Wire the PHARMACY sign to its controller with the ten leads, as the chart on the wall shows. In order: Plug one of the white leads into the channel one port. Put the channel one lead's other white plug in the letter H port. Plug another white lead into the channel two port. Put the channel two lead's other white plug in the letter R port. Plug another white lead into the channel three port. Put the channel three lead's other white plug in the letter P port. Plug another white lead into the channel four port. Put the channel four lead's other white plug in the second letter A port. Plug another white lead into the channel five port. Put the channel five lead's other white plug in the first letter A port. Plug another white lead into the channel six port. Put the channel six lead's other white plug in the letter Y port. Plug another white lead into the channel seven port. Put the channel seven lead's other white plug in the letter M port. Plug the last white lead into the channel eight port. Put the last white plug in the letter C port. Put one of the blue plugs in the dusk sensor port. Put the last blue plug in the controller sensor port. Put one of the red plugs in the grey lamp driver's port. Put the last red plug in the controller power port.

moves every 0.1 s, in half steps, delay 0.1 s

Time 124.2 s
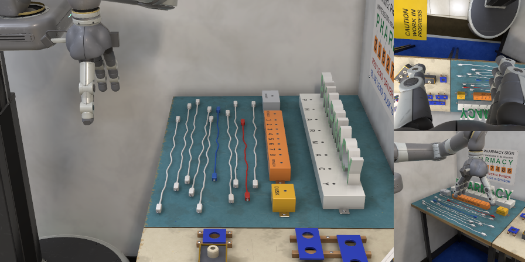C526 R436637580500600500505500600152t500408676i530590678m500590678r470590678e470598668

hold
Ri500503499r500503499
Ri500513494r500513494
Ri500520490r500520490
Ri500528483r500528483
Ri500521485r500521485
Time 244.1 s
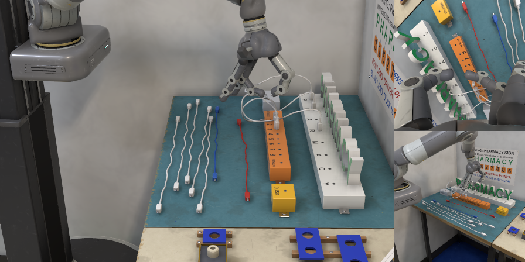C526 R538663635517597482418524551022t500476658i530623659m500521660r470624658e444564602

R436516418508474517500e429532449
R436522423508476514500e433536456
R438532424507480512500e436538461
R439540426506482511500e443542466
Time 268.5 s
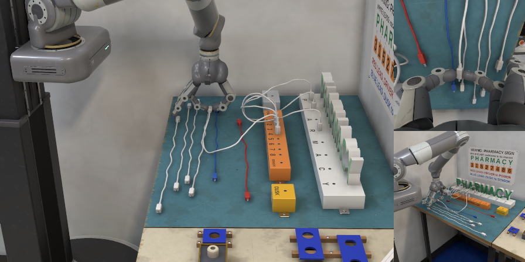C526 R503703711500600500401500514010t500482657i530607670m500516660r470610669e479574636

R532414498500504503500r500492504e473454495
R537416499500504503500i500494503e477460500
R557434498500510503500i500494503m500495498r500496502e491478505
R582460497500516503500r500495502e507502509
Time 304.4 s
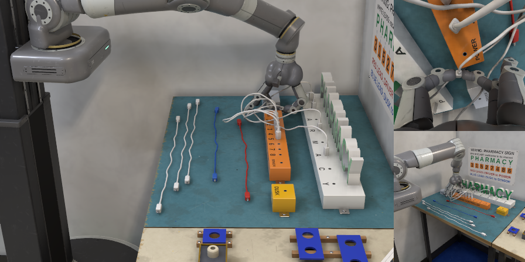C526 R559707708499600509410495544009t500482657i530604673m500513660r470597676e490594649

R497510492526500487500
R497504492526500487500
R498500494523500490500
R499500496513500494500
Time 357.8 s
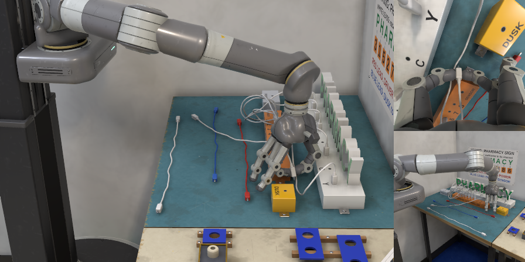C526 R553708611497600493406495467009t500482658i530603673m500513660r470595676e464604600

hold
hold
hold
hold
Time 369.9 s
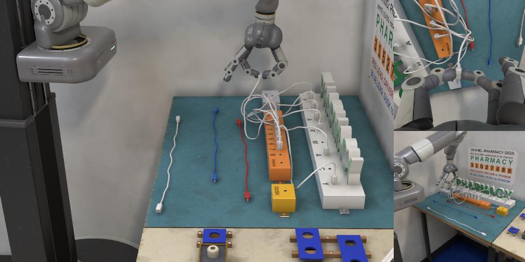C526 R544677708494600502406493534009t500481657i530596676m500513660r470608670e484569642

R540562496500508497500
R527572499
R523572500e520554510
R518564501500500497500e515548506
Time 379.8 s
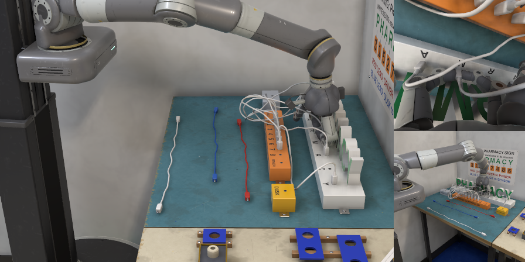C526 R579703649509599507480495598006t500483657i530626655m500512660r470625657e484596625

Rt500493501i500499502m500510500r500500499
Rt500492501m500512500
Rt500492501m500513500r500502498
Rt500494501m500507501r500503497
Rm500500501r500504496
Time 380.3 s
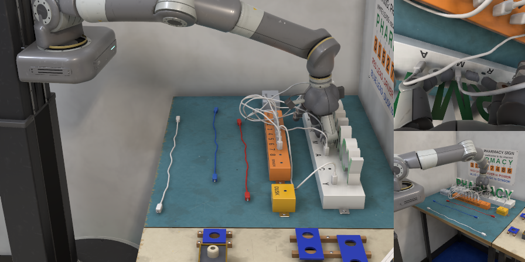C526 R579702649509599508480494598024t500476658i530625657m500523660r470622660e484595625

Rm500497500r500506494
Rm500497500r500507493
Rr500508492
Rt500501500
Rt500502500
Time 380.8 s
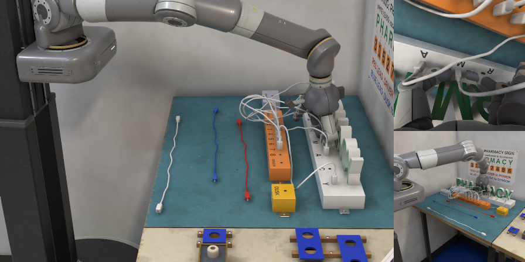C526 R579702649509599507480495598025t500473658i530625657m500521660r470625657e484595625

Rr500502498
R503484500502500496500t500502499r500501499
R506458501503502488500t500502499
R508430504495502484500r500501499
R506412508482504486500r500501499e487416516
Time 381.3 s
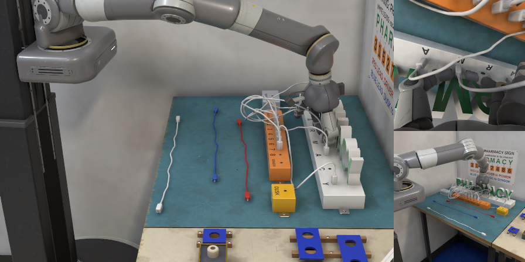C526 R580700649511599508480494598023t500475658i530625657m500521660r470625657e482592623

R510404515468506492500t500501500e500412548
R512404516458506495500r500501499
R520406512452506497500
R526412510448508498500
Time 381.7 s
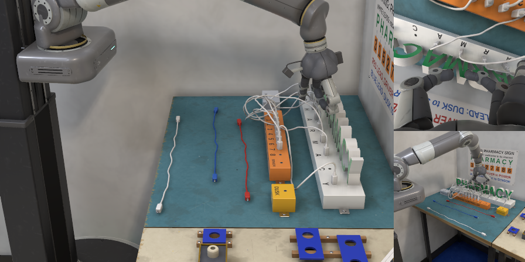C526 R582678651521597486484517597021t500477658i530624657m500521660r470624658e481573632

R522418505446506499500
R506424498448500502500
R477442480464490506500i500501499e491466530
R441474460486478511500e459448464
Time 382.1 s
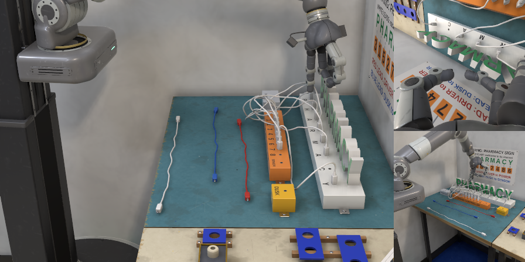C526 R586662651521586454487549586021t500477658i530624657m500521660r470624658e485564653

R415500444501472514500e439440429
R407510443508470517500e430446421
R408512448511470517500
R411512448512470519500
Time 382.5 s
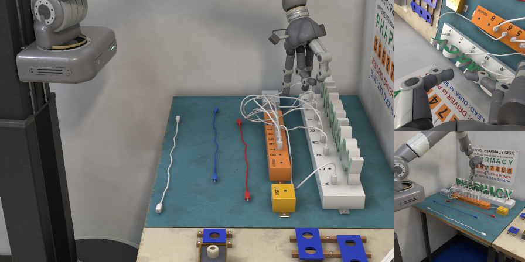C526 R570657641524584452466554577021t500477658i530625656m500521660r470624658e473552641

R409512447512470519500
R409512447514470517500e420478428
R411512448514470517500e419486429
R411512445511470517500e419492436
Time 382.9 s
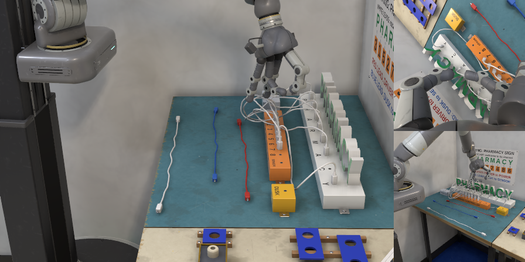C526 R552659631523590463445544571021t500477658i530625656m500521660r470624658e456544626

R411512445511470517500e418498438
R412512447512470519500e417504440
R412512447514470517500e419510442
R412512447512470516500e417516443
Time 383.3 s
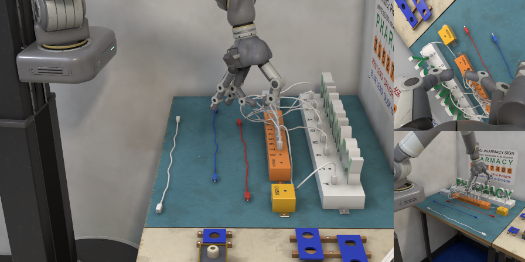C526 R530662618518595476423529557021t500477658i530625656m500521660r470624658e437542613

R412512447511472517500e419520449
R411516448511474517500e421526455
R414520449511474514500e424528458
R414524449510476513500e427528463
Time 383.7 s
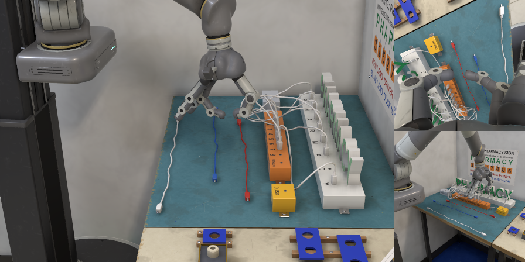C526 R510665607510599487409515539021t500477658i530625656m500521660r470624658e419546602

R415528447507480512500e432530469
R416534452506482511500e436532474
R416536452506484511500e440530479
R418536450506484511500e442530482
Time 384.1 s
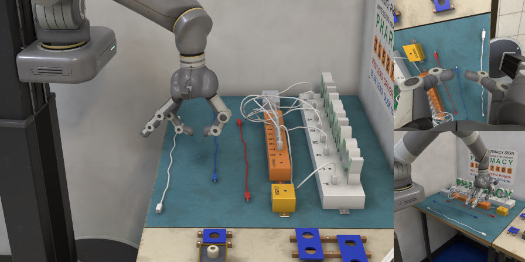C526 R491671596504600495403505524021t500477658i530625656m500521660r470624658e403553595

R419538452505484509500e444532483
R423540454505486509500e448534485
R437550463503488508500
R461564477504494505500
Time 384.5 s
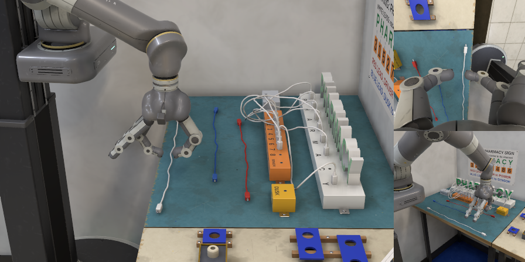C526 R472680586497600499401497512021t500477658i530625656m500521660r470624658e390560591

R483564491501498502500
R495556497e508538481
R498538501498500501500e509528485
R500518500
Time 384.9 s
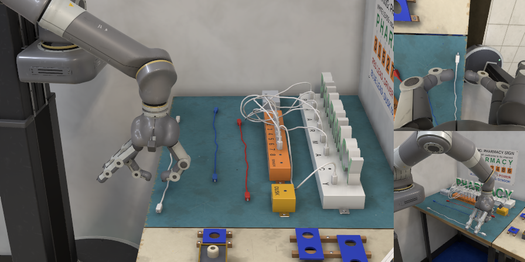C526 R467693582495600501400495508021t500477658i530625656m500521660r470624658e388569587

hold
R500498500
hold
hold
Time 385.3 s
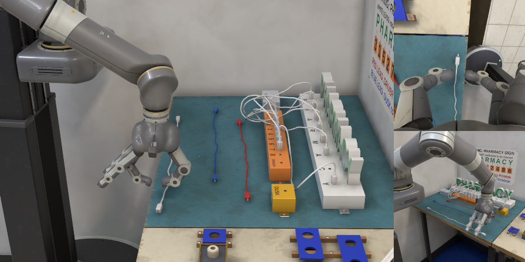C526 R467695582495600501400495508021t500477658i530625656m500521660r470624658e389571586

R500518500500502500500
R500538500500504503500
R501546502501506504500
R503546500500506503500e520532487
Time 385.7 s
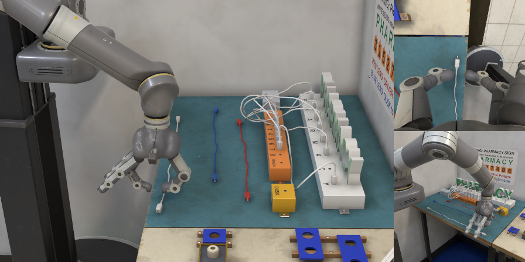C526 R467701582493600501401493510021t500477658i530625656m500521660r470624658e391573585

R500544500500504503500e516534488
R498540501500504503500e514530489
R500536500
R501530502
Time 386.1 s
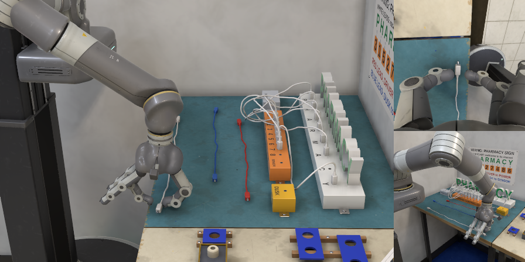C526 R467710582491600501401491514021t500477658i530625656m500521660r470624658e395580582

R500516500
hold
hold
Rt500504501m500495500r500501499
hold
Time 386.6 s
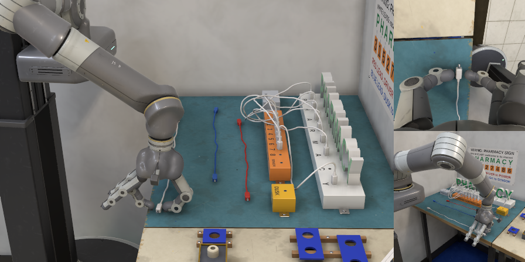C526 R467713582492600501401492514020t500478657i530625656m500521660r470623658e396582581

Rm500495500
Rt500503501m500495500
Rt500503501m500495500
Rt500498500m500499499
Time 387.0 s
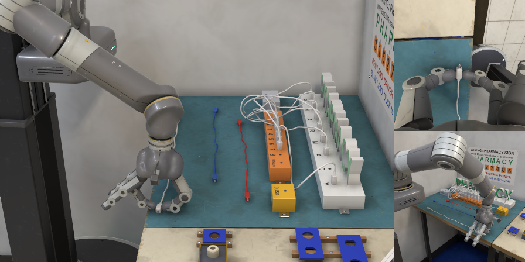C526 R467713582492600501401492514011t500481657i530625656m500516660r470623659e396582581

Rt500500499i500497503m500497498r500501499
Rt500501498i500493506m500495496r500496503
R500494500t500502499i500493506m500495497r500492506
R500476500t500503499i500492506m500495498r500491507
R508454504i500492506r500495504
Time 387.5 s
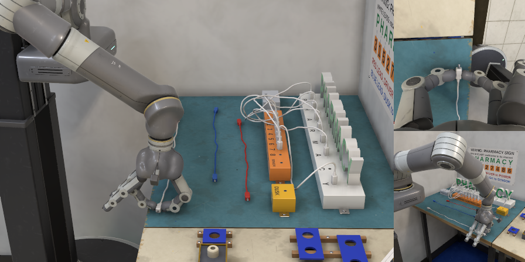C526 R467713582491600501401491514010t500481657i530620661m500514659r470616665e396582581

R519432508500498500500i500492506r500498501e501458514
R530420512500496500500i500492505r500499500e505454516
R536416513501496502500i500492505m500495498e512450519
R541414513501496502500i500492505r500495503e518452519
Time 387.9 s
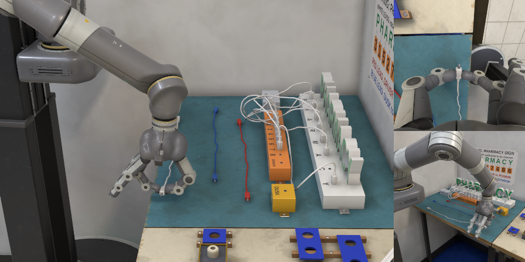C526 R471699584492600500401492513009t500482657i530610668m500514659r470608670e396573584

R544416514502494499500t500503499i500492505r500493504
R558430518502490499500i500492504r500493504
R577454526500486500500
R596476531500484500500i500496502r500496502e573510499
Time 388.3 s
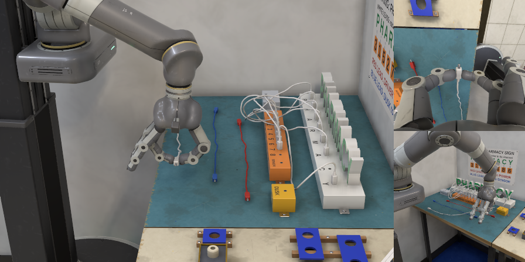C526 R481681587492600500401492508009t500482657i530601674m500514660r470602673e401563589

R600488533502482499500i500496502e582524497
R598494534502480499500e584526500
R600496533500480497500r500498501e585526504
R601496535500480497500e583528508
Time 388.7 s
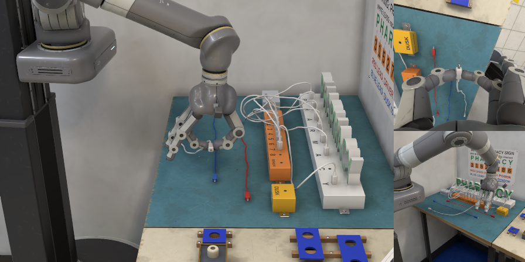C526 R503678594492600500401492494009t500482657i530595676m500514660r470599675e419567589

R600496533499480498500e582530514
R601496535498480497500e583532518
R601494535499480496500
R594502532500482497500
